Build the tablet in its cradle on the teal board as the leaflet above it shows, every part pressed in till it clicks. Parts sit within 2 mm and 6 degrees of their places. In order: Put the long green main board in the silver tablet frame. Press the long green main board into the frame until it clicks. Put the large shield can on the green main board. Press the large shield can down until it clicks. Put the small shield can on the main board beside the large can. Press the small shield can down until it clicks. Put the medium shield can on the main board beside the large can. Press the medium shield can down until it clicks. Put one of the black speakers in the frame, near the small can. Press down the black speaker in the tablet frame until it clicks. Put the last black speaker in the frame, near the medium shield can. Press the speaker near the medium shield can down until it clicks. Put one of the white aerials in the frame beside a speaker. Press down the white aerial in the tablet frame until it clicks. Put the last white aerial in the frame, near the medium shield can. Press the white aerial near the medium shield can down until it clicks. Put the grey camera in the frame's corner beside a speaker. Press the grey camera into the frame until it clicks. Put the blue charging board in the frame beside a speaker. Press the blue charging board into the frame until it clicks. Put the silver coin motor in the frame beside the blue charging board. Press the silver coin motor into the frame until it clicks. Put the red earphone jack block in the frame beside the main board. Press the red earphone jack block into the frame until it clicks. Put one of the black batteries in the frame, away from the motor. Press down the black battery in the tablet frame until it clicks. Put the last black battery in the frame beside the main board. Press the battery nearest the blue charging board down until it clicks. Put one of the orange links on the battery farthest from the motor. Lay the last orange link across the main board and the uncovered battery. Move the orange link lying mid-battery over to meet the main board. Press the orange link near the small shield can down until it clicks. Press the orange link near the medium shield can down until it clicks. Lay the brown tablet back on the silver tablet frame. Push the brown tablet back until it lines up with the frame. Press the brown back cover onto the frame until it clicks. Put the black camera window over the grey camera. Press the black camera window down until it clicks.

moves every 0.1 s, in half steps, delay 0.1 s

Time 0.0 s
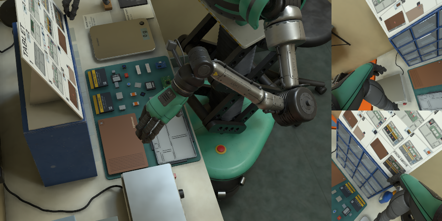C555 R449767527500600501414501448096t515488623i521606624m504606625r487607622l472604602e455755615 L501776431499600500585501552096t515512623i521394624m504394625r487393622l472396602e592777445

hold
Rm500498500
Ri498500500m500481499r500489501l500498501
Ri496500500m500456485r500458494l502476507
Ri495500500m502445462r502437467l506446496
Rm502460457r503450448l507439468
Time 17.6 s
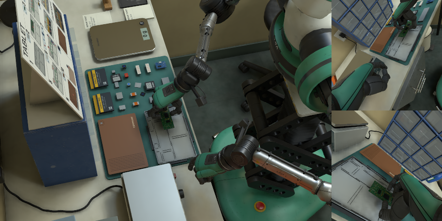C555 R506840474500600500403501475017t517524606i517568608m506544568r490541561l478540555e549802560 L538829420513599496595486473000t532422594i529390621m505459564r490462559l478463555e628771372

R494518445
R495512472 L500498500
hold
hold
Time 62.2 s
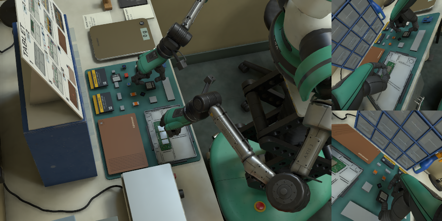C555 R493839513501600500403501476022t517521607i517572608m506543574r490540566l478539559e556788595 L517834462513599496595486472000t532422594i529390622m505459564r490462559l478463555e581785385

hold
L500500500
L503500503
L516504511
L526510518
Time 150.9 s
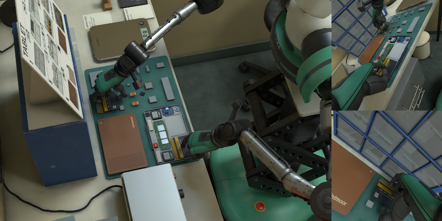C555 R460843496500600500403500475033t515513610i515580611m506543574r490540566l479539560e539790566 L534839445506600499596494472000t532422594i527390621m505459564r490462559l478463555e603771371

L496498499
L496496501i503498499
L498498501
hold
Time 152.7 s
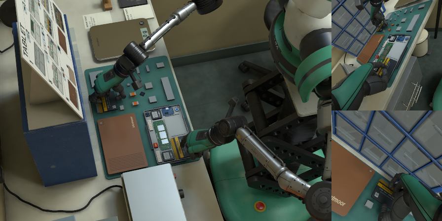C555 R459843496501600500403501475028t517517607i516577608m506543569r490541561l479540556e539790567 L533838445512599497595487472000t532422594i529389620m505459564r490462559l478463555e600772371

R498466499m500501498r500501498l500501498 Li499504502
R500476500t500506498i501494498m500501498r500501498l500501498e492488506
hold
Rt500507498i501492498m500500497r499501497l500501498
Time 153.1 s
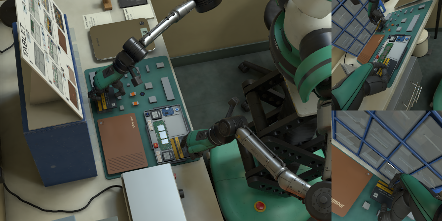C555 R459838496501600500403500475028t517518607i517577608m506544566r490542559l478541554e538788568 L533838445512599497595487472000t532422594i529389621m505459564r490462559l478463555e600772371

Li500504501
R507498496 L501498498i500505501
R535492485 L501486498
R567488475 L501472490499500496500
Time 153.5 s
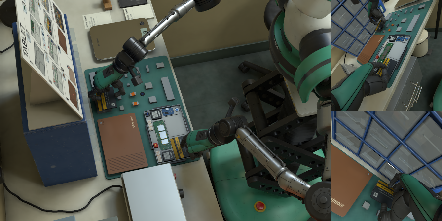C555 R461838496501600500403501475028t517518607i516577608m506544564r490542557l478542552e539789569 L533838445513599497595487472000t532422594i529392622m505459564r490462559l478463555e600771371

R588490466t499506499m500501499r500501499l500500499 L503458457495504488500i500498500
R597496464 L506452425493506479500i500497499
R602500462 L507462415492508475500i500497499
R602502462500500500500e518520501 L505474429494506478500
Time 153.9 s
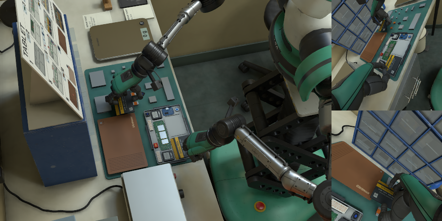C555 R479836489500600500403500475029t516517607i517576608m506545563r490543556l478542551e543794571 L535829434522597493593477470000t532422594i529391622m505459564r490462559l478463555e604762368

R602504460e516520494 L503486459495504486500
R602506462e516522486
R602508462e518526480
R597512462e518526478
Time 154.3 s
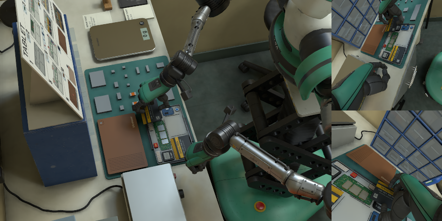C555 R501837480500600499403500475029t516517607i517576608m506545563r490543556l478542551e547798569 L535827426530595489589468469000t532422594i529390621m505459564r490462559l478463555e605760368

R579516470
R555516480
R528510489
hold
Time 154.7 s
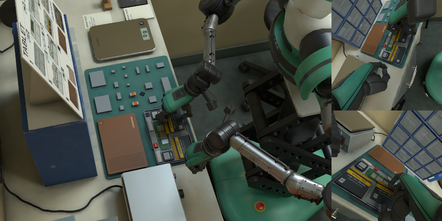C555 R516840475500600499403500475029t516517607i517576608m506545563r490543556l478542551e550802566 L535827426530595489589468469000t532422594i529390621m505459564r490462559l478463555e605760368

R500500500
L500500500
R500500500
R500504500
R500508500
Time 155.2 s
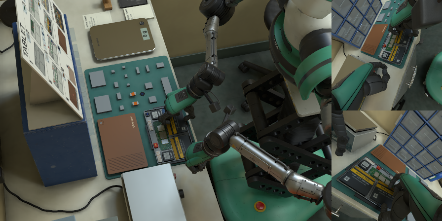C555 R516841474500600500403500475029t516517607i517576608m506545563r490543556l478542551e550802566 L535827426530595489589468469000t532422594i529390621m505459564r490462559l478463555e605760368

R499512502
R499514502
R500512500
R500506500
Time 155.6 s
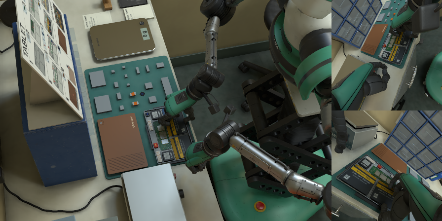C555 R516843474500600500403500475029t516517607i517576608m506545563r490543556l478542551e551803566 L535827426530595489589468469000t532422594i529390621m505459564r490462559l478463555e605760368

hold
R500502500
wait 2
Rt501505499i500495498
Rt500502500i500498500 L498500499
Rt500499500i500501500 L498500499501500498500
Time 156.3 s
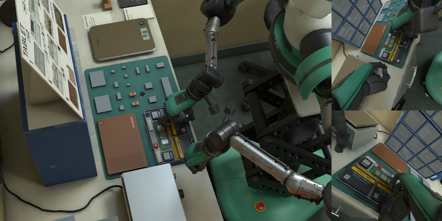C555 R516844474501600499403500475029t516517607i516576608m506545563r490543556l478542551e551803566 L535827426530595489589468469000t532422594i529390621m505459564r490462559l478463555e605760368

R500500500t500498500i500502500 L499500504
R500490500t500497501 L496500528501498504500
R498480501499498502500t500497502i500503501 L491502556502498509500
R482476514499484502500m500499504r500499502l500500501 L488504573504498509500
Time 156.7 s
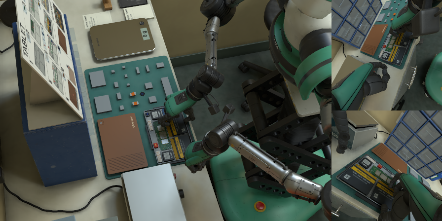C555 R516842474500600499403500475032t516515607i516578608m506545563r490543556l478542551e551802566 L535827430529595490590470469000t532422594i529390621m505459564r490462559l478463555e602763369

R465482528502468501500i500501501m500498507r500498506l500500503 L487506584504498509500e451542520
R452486539501450498500i499500500m500498508r500499504l501499503 L486506588503496511500
R447490543501436498500m500500506r501497504l501498505e481442576 L485506585503496511500
R442492544498432499500m500501504r500498504l501499503e483436570 L485510585504496509500
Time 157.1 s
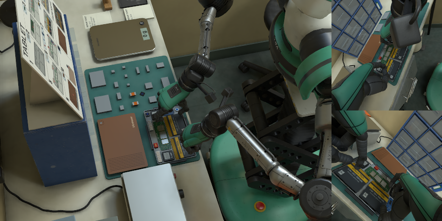C555 R508839480500600501414501449033t516514609i516580609m506543570r490541561l478541554e547794578 L531829448522597493593477471000t532422594i529390621m505459564r490462559l478463555e591773375

R442494544498430499500 L486514581504498509500
R442494544498430499500m500500502r500500502l500500502 L490518566503498511500
R444496545498430499500r500501502 L496520546503498511500
R442496544498432499500 L497512524
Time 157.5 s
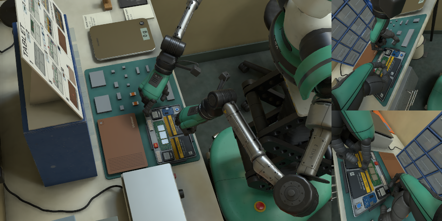C555 R497838490500600501450501414033t516514609i515580609m506544574r490539565l478540558e544782587 L528832463515599496595484472000t532422594i529390621m505459564r490462559l478463555e583783382

R442498544498432499500l500500501 L500504508
R442500544498430499500
R447502541498432499500 L500500500
R458504532498442499500l501499501
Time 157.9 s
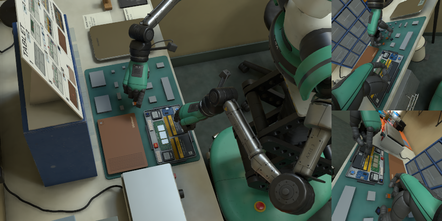C555 R484838499500600500498500400033t516514609i515580609m506544574r490540566l478540559e538779581 L528833466513599496595486472000t532422594i529390621m505459564r490462559l478463555e583783383

R471506523498456499500
R484504512500476500500
Rt500500499
hold
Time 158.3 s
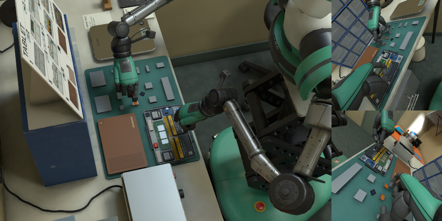C555 R479839504501600499524499403033t516514609i515580609m506544574r490540566l479539560e535779575 L528833465513599497595486472000t532422594i529390621m505459564r490462559l478463555e583783383

hold
R500504500t501506499i501494499 L500514500
R502508501502498501500t501511499i501489499 L501526498
R502510501t501512499i501489499 L502526499500498500500
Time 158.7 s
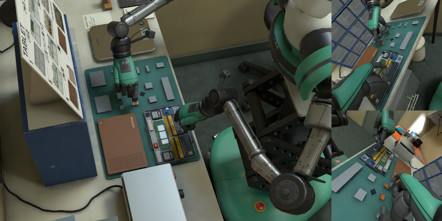C555 R479840504501600500524499403028t516517608i516576608m506544574r490540566l479539560e535779575 L528835466513599497595486472000t532422594i529390621m505459564r490462559l478463555e583784383

R502506501t501508499i502489500 L501518498
R500504500t501506500i501495500 L500510500
R500504500t501504500i501496500
R500506500t500501500i500499500
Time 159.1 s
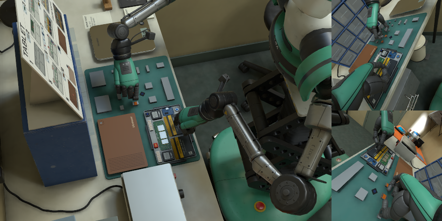C555 R479841504501600500525500403011t518528607i518565608m506544574r490540566l479539560e535780574 L528838465513599497595487473000t532422594i529391621m505459564r490462559l478463555e584785383

R499508502t499496499i500496499m500500499r500500499l500500499
R499506502t500498500i500499500m499500500r500500501l500501500
R500506500r500500501l500501500
R500508500t500504499i500498499m500500499r500500499
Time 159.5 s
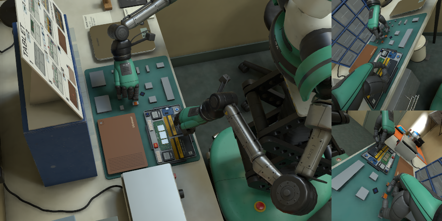C555 R479843504501600500525500403011t517527607i518562608m506543574r490540566l479539559e535780574 L528838465512599497595488473000t532422594i529391621m505459564r490462559l478463555e584785383

R500510500t500502500i499500500m501500500r500500499l500499500
Rt500501499i500499499
Rt500501500i500501500m500500501
hold
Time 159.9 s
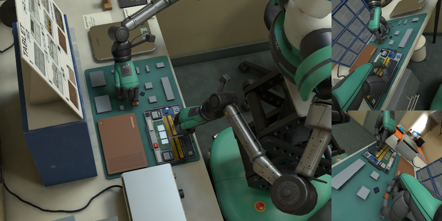C555 R479844504501600500525500403008t517530606i518562607m506543574r490540566l478539559e535781574 L528838465512599497595488473000t532422594i529391621m505459564r490462559l478463555e584785383

hold
Rt500505500i500496500 L502514501i501499500
L502522501
Ri500495500 L504530499i501498500
R498502499t500502500i500495500 L505536497i501497500
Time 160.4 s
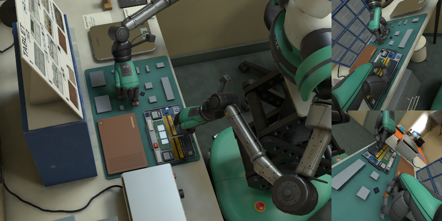C555 R479844504500600500525500403002t517534606i518559608m506543574r490540566l478539559e535781574 L528839466510599498596490473000t532422594i528391622m505459564r490462559l478463555e585785383

Ri501495500 L503536497
Rt500499500i500499500 L501532498i502497499
Rt500500499i500499499m500500499 L498514499i502500500
Rt501502498i501497498m500500497r500500497l501500497 L496498499
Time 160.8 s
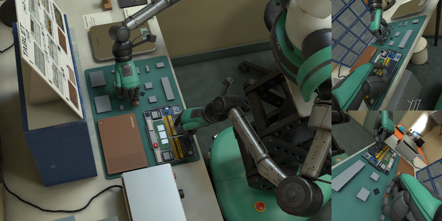C555 R480844503500600500525500403001t517534606i519557608m506543574r490540566l478539559e535781574 L529839466507600500596493472000t532422594i528390622m505459564r490462559l478463555e587785383

R495498503 L496496501i502500500
R497490503t500503499i500496499m500500497r500500497 Li502498498
R499482502i500496498m500500497r500500497l501501497 Li501500499
R500476500i500495498m500500497 L502502501i502498499
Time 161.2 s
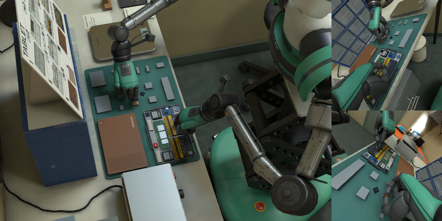C555 R479842504501600500525500403000t517536605i519554607m506543570r490540562l479539556e535780574 L528838465512599497595488473000t532422594i529391622m505459564r490462559l478463555e585785384

R500484500t500503499m500500497r500500497l500500498 Li502497499
R500494500i500498500m500500497r500501498l500501498
Rt500502502i500499502m500500506r500500506l500499505 Li501498499
Rt500502502
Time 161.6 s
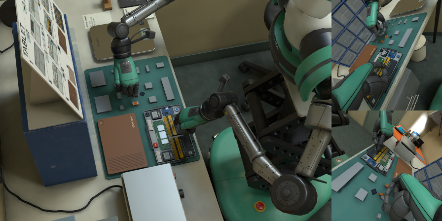C555 R479840504501600500525500403000t517538605i519552606m507543567r490540559l479540554e535779575 L528838465513599497595487473000t532422594i530389621m505459564r490462559l478463555e584785384

Rt500497501i499507501m500500504r500500503l500499503 Li500499499
R500498500t500492501i498511500m500500502r500501502l500500501
Ri499510500m500500501
R498498499t500495500l500500501
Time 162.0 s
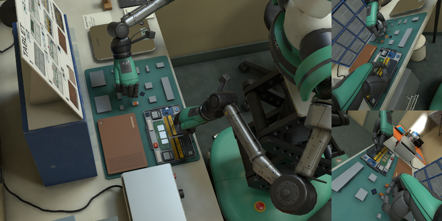C555 R479840504501600500525500403003t517534607i518560608m507543573r490540565l479539559e535779575 L528838465513599497595487473000t532422594i530389620m505459564r490462559l478463555e584785384

Li499500500
hold
Li499501501
R502500501500502500500t500497500i499502500 L500498500
R502500499500514500500t500496500i499504499 L500486500e490490497
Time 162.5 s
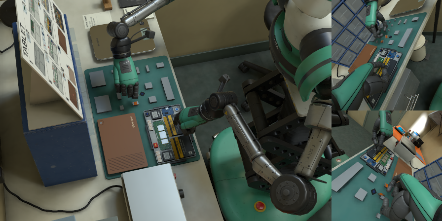C555 R479840504501600500524500403008t517530606i518564608m507543574r490541566l479539559e535779575 L528838466513599497595487473000t532422594i529389621m505459564r490462559l478463555e584785384

R502500499500528500500 L499474496i500501501
R502502501500544500500t500498500i500502500 L504468470499502498500
R504500501499554502500e522496548 L513472439498502493500i500501500
R506500500499558502500 L517478415496502491500
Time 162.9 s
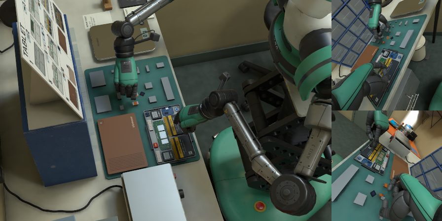C555 R479840504501600500495500400013t517527606i517567608m507543574r490541566l479539559e539779582 L529833459515599496595484472000t532422594i529390622m505459564r490462559l478463555e587779379

R506500500500558500500 L520484404496502491500
R504502499498560499500 L519486400498504491500
R504502499500560500500 L519490401498504491500
R504500499500560500500 L519492401498502491500
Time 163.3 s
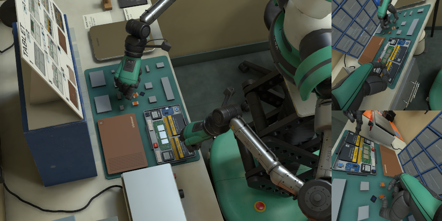C555 R480840504500600500458500409013t517527606i517567608m507543574r490541566l479539559e543779589 L533830441520598494593479470000t532422594i529390621m505459564r490462559l478463555e601766369

R504500499500558500500 L519492400496502491500
R504500499500548500500 L519492400496502491500
R502500501500538500500 L520492404498502491500
R500500500499522502500 L516494419498502491500
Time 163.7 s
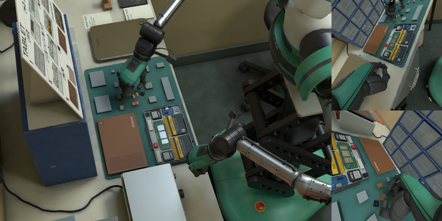C555 R481840503501600500427500431013t517527606i517567608m507543574r490541566l479539559e545781590 L537828419526596491591472470000t532422594i529390621m505459564r490462559l478463555e614752366

L511494439498502493500
L505496468497502495500
R500500500 L501498490
hold
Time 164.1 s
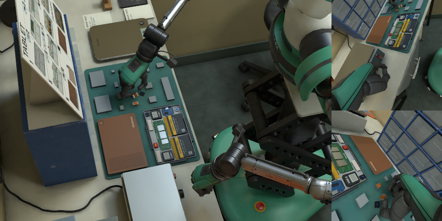C555 R481840503500600500423500436013t517527606i517567608m507543574r490541566l479539559e545781590 L540827409530595489589468469000t532422594i529390621m505459564r490462559l478463555e617749366

hold
R502512501
R502524501501500498500
R502524501
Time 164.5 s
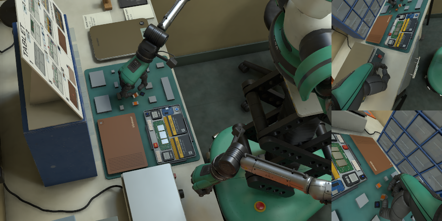C555 R481842504500600500423500436013t517527606i517567608m507543574r490541566l479539559e546782590 L540827409530595489589468469000t532422594i529390621m505459564r490462559l478463555e617749366

R500516500
hold
hold
hold
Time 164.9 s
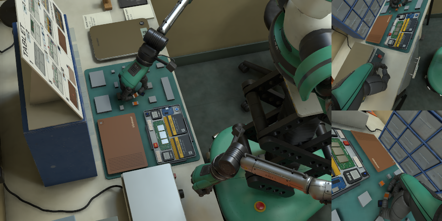C555 R481845503501600500423501436013t517527606i517567608m507543574r490541566l479539559e546783589 L540827409530595489589468469000t532422594i529390621m505459564r490462559l478463555e617749366

Rt500505500i500495500
hold
Ri501495500
Ri501495500
Rt500497499i500499499
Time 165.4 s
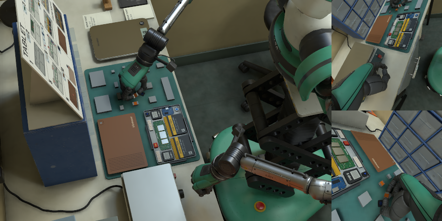C555 R481845503501600500423501436007t517531607i518562608m507543574r490541566l479539559e546783589 L540827409530595489589468469000t532422594i529390621m505459564r490462559l478463555e617749366

Rt500500499i500498498m500500498r500500498l500501499
R500498500m500500497r500500497l501501498
R501492498t500502499i500497499m500500497l501500497
R502484499i500498500m500500497r500500497l500500497
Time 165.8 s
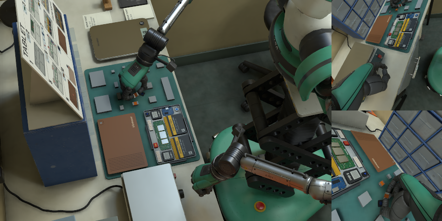C555 R482845503501600500423501436007t517530606i518561607m507543572r491541564l479539558e546783589 L540827409530595489589468469000t532422594i529390621m505459564r490462559l478463555e617749366

R502476499m500500497r499500497
R502478499m500501498l500501499
R501488498t500501500r500501499
hold
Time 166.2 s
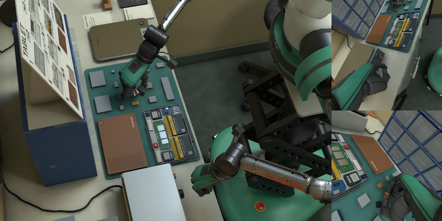C555 R482841503501600500423501436007t517530606i518561608m507544568r490541561l479540555e545782590 L540827409530595489589468469000t532422594i529390621m505459564r490462559l478463555e617749366

hold
hold
R514496495500512500500
R529496491500524500500
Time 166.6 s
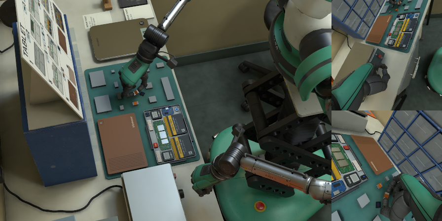C555 R483840503501600500421501439007t517531607i518561608m507544568r490541561l479540555e546782590 L539827409530595489589468469000t532422594i529390621m505459564r490462559l478463555e617749366

R538498490500530500500e508510500
R541500488500530500500
R541502488500530500500t500502499i500496499r500500499l500500499
R541506488500530500500t500503499i501496499m500500499
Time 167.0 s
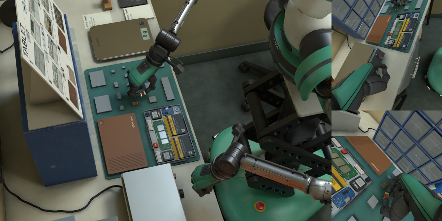C555 R491840500501600499409501458007t517531607i518561608m507544568r490541561l479540555e548785589 L540827409530595489589468469000t532422594i529390621m505459564r490462559l478463555e617749366

R531508492502530501500t500503498i501495498m500500498r499500498
R522510494502528501500t500504498l500501499
R513510497500518500500t500503498m500500498r500501498l500501498
R505508497i500496498
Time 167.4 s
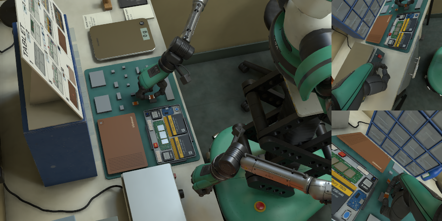C555 R496842499500600500403500475007t517531607i518561608m507544566r490541559l478541554e549790586 L540827409530595489589468469000t532422594i529390621m505459564r490462559l478463555e617749366

R500506500t500502498m500500501r500501500l501500500
R499506502r500499501l501499501
Rr500499502l501499502
R499504502m500500501
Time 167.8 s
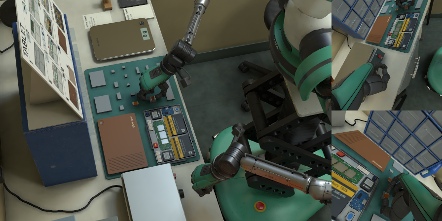C555 R496843499500600499403500476007t517531607i518561608m507544567r490542559l479540554e549790586 L540827409530595489589468469000t532422594i529390621m505459564r490462559l478463555e617749366

hold
hold
hold
R499502502t500501499i500498499
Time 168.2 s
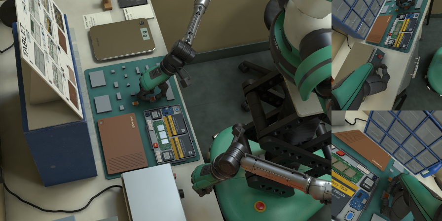C555 R496844499500600499403500476007t517531607i518561608m507544568r490541560l479540555e549790586 L540827409530595489589468469000t532422594i529390621m505459564r490462559l478463555e617749366

Rt499500500i500499500
Rt500499500i500501500
R501500502t500498500i500502500
R502490501t500497500i500503500
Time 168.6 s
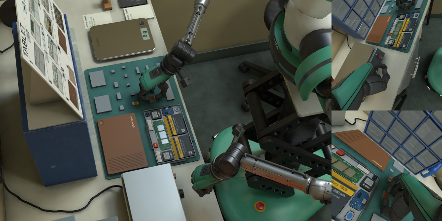C555 R496844499500600500403500476008t517530607i518562608m507544568r490541560l479540555e549790586 L540827409530595489589468469000t532422594i529390621m505459564r490462559l478463555e617749366

R500478500500496500500t500496500i500504500
R498478499500484500500t500498500i499504500m500500502r500500502l500500502
R498488499500468500500m500499504r500499503
R498492499500450500500t500501500m500500505r500498503l500500503
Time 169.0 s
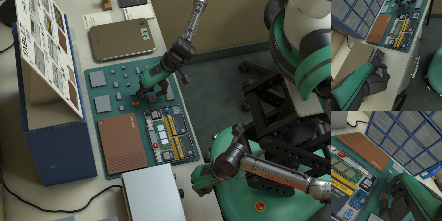C555 R496841499501600500405500468013t517527607i517566608m507544569r490541561l479540556e549788589 L540827409530595489589468469000t532422594i529390621m505459564r490462559l478463555e617749366

R498492499500438500500r500499503e494460529
R500492500500432500500m500500503l500500502
R500492500498430499500
R501492498499430498500r500500501l500499501
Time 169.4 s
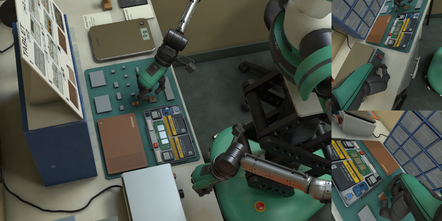C555 R496839499500600501429501430013t517528607i517567608m507544574r490540565l479540558e548780594 L540827409530595489589468469000t532422594i529390621m505459564r490462559l478463555e617749366

R498492499498430499500
R499494498498430499500
R501498498498430499500
R501502498498430499500
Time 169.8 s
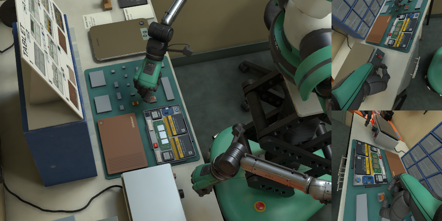C555 R496838499500600500473500404013t517528607i517567608m507543574r490540566l478539559e544776592 L540827409530595489589468469000t532422594i529390621m505459564r490462559l478463555e617749366

R500504500498432499500
R501504498498442499500
R501504498500456500500
R500502500500476500500
